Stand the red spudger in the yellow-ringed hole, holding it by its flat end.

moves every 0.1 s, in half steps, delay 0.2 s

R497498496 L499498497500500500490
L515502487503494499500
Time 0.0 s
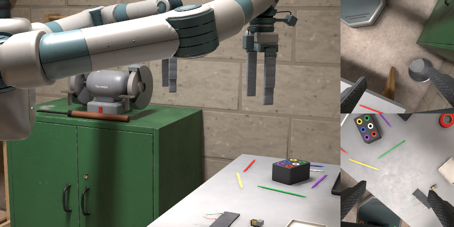C511 R559569611500600500517500401128e511521543 L500577716499600500483500599128e432522765

L538512471505484498490
L567524452509474495500
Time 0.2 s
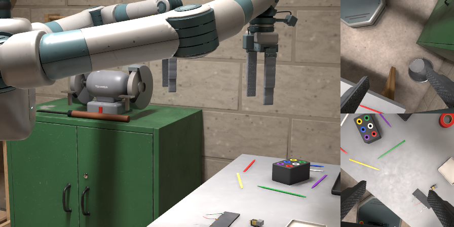C511 R559569611500600500517500401128e511521543 L500577715500600500482500598118e432522765

L586538439510466494490
L598548434512462493500
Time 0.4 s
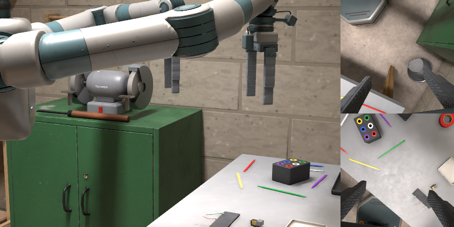C511 R559568611500600500517500401128e511521543 L503578713500600502478498598107e435522764

L599554432511462492489
L599560432511462490500e600510419
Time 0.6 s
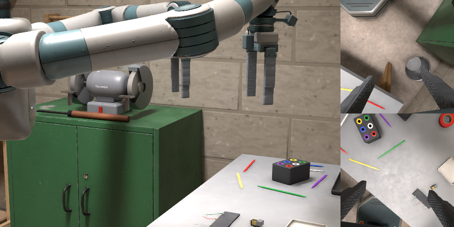C511 R559569611500600500517500401128e511521543 L514583707501600506465495594098e447522757

L596562433511462490490
L595568434510460487500
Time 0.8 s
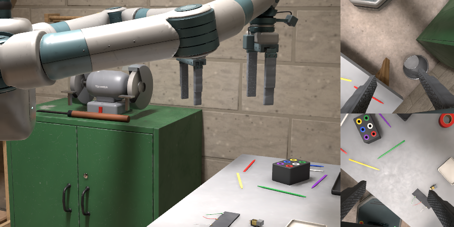C511 R559569611500600500517500401128e511521543 L520587703502600508457493590087e451522754

L593570435510460487490
L592576437511460485500
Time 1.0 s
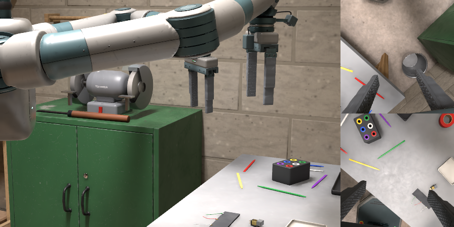C511 R559569611500600500517500401128e511521543 L530594696504599513445491583077e463524743

L589578438511460485489
L586580441510460483500
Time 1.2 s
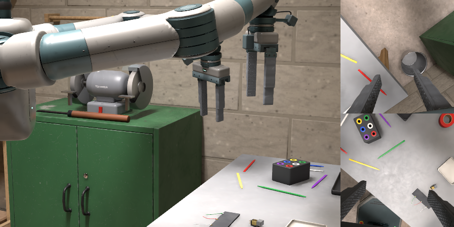C511 R559569611500600500517500401128e511521543 L536599692505599516437491577067e467525739

L580578443510458483500
L572576450509458480500e555548402
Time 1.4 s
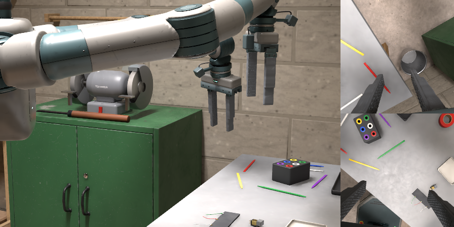C511 R559569611500600500517500401128e511521543 L546607685507598521426491567056e477531727

L563572455509458480500
L550562464509462480500
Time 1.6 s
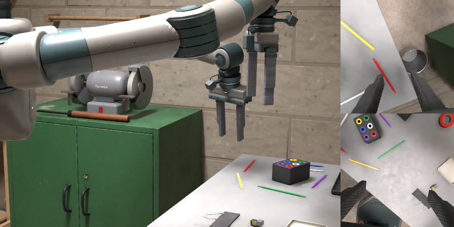C511 R559569611500600500517500401128e511521543 L551612682508597524420492559056e479533722

L537548473509468482500
R497498501 L523532484506476487500
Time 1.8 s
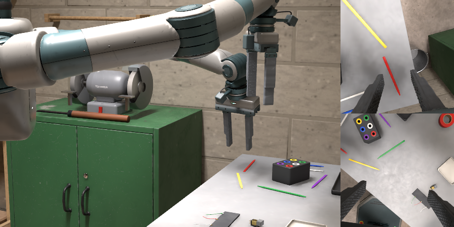C511 R559569611500600500517500401128e511521543 L558620677510595528411496546056e485538711

hold
hold
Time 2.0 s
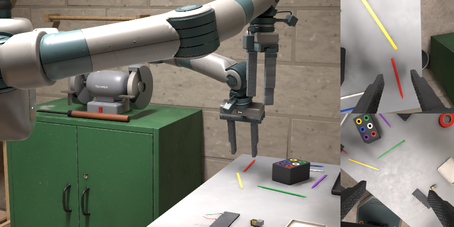C511 R559569611500600500517500401128e511521543 L560623676511594531408498540056e486540708

hold
hold
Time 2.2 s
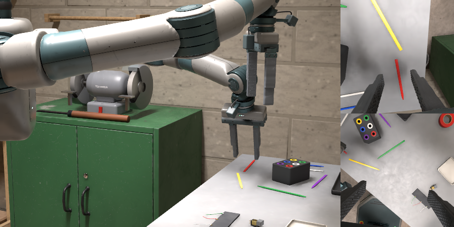C511 R559569611500600500517500401128e511521543 L561624675512594532407499536056e487542706

hold
hold
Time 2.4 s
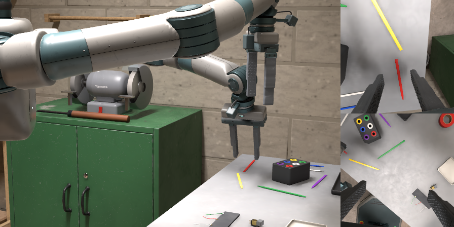C511 R559569611500600500517500401128e511521543 L561624675512594532407499536056e487542706

L496496500
hold
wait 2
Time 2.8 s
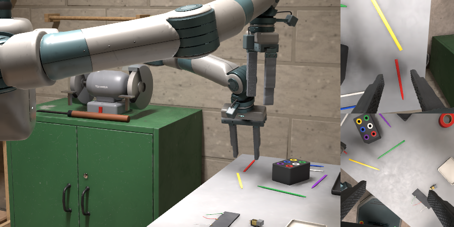C511 R559569611500600500517500401128e511521543 L561624675512594532407499536056e487542706

L497500501501500498461
L499516511
L500532518
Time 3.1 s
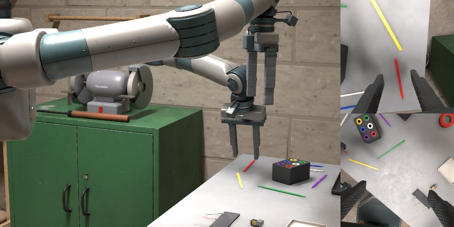C511 R559569611500600500517500401128e511521543 L561624675512594532407500536056e487542706

L501544521498500499500
L500542513
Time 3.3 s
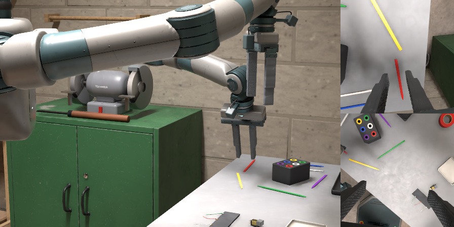C511 R559569611500600500517500401128e511521543 L561625676513594532407500537020e487542706

L499536506
L499526502
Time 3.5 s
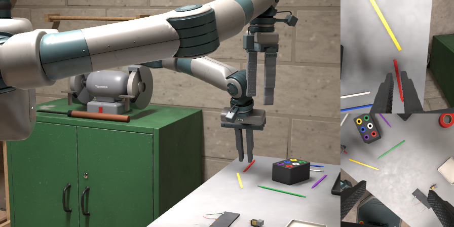C511 R559569611500600500517500401128e511521543 L561630678513594532407500536017e486546707

L498516499
L498508499
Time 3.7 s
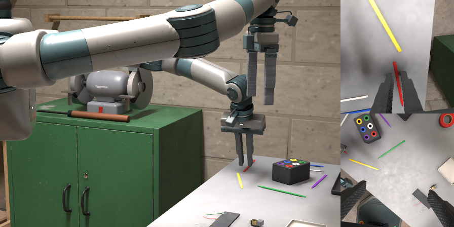C511 R559569611500600500517500401128e511521543 L561633679513594532407500536017e486547707

hold
hold
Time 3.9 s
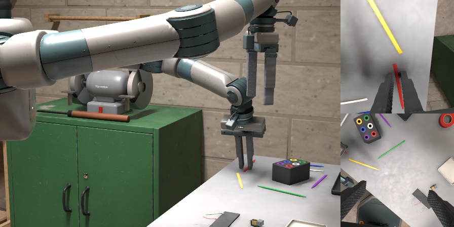C511 R559569611500600500517500401128e511521543 L561634679513594532407500537017e486548707

hold
L498498499500500500483
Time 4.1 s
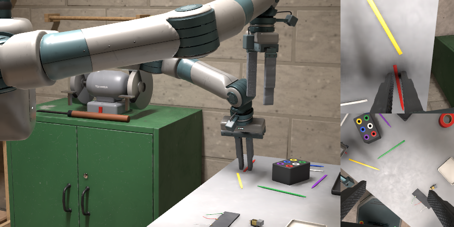C511 R559569611500600500517500401128e511521543 L561635679513594532407501537017e486548707

hold
hold
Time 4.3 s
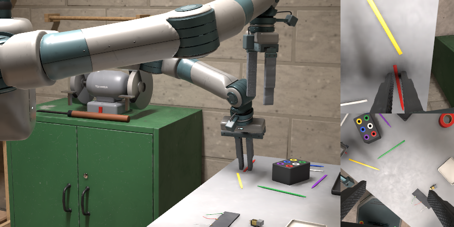C511 R559569611500600500517500401128e511521543 L561635679513594532407501537017e486548707

hold
hold
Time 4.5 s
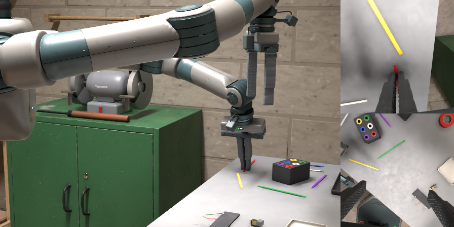C511 R559569611500600500517500401128e511521543 L561635678513594532407500537006e486548707

hold
L496474500496498498500e501484503
L498450499494496495500
L500424500483492490500
L503412499472488484500
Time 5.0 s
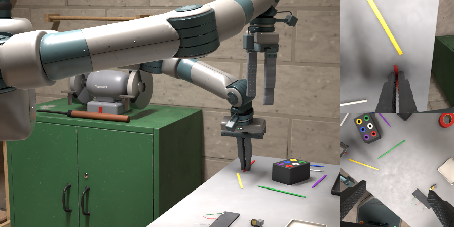C511 R559569611500600500517500401128e511521543 L561633678513594531407501536006e486546708

L504412500465484481500
L508416497460482481500e465474570
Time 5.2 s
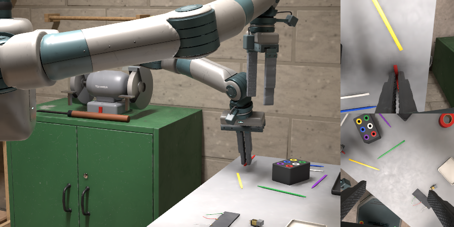C511 R559569611500600500517500401128e511521543 L562628678515595529406504535006e486544710

L511424496460482481500
L514426493458482482500
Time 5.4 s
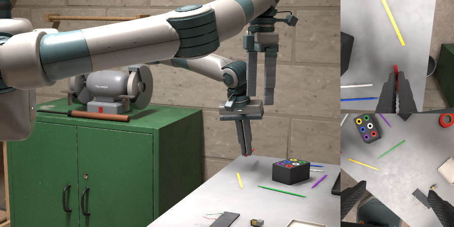C511 R559569611500600500517500401128e511521543 L562619678520596517405515528006e481540720

L518430491457482484500
L520434490456482486500
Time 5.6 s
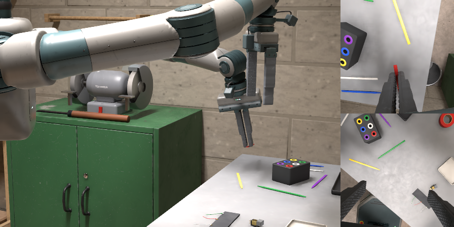C511 R559568611500600500517500401128e511520543 L563613678525597507405523521006e478538726

L524440487457482488500
L527444486457482488500
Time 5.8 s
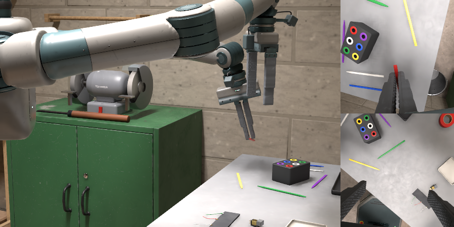C511 R559569611500600500517500401128e511520543 L564609677528596499405528514006e476538728

L528448482456484490500
L532452484456484490500
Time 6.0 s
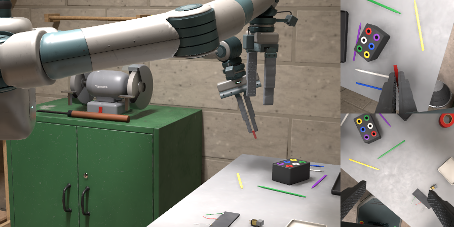C511 R559569611500600500517500401128e511520543 L567603676532594489406533505006e474539732

L535454483455484492500e493524510
L535460481454484494500e495524506
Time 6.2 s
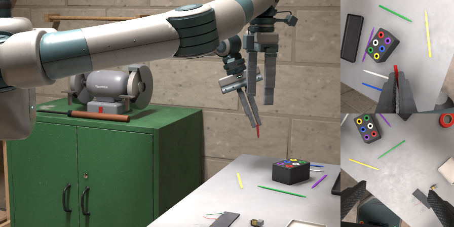C511 R559569611500600500517500401128e511520543 L569599675535591479406535496006e472540734

L538464480454486494500e497534501
L539468479453486496500e500540496
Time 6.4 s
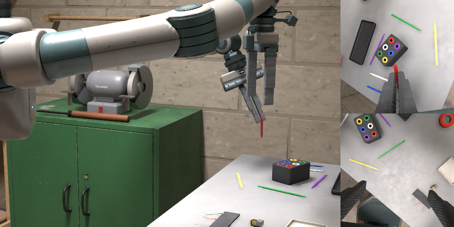C511 R559569611500600500517500401128e511520543 L573595673539586466408536485006e471543736

L540472477453488497500
L540476477454488498500
